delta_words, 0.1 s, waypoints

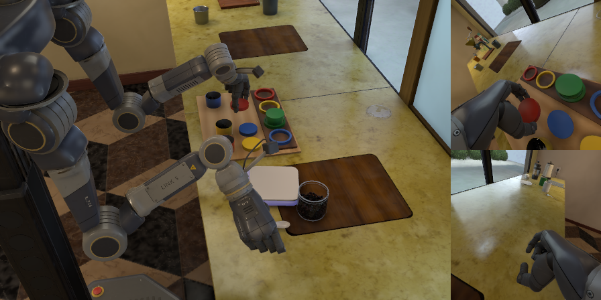R 76 788 649, 40 91 11, 24 1 -97, 12, tips 17 28 106, 18 66 108, 6 43 75, -10 40 66, -21 39 59. L 7 806 1213, 0 100 0, -33 0 -94, 51, tips 14 -13 124, 24 -78 126, 6 -80 125, -10 -40 59, -21 -40 53. Base. Camera 887, -3 63 77, 100 5 0

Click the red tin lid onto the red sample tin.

R right 0 open 1t500500500i500499500m500500500r500499499l501500500 L left 22 up 11 near 52 cw 18 close 14t502485499i499511498m500504499r500499499l500499499 B499500500
